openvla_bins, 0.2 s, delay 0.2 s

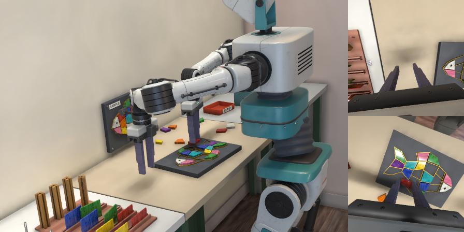R 84 90 1977, 8 95 30, -38 31 -87, 40. L -96 180 1703, 8 95 30, 48 -30 83, 49. Base. Camera 751, -8 -95 -30

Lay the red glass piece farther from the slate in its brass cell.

127 132 124 129 132 129 68 128 128 128 128 128 128 97 128 128 128
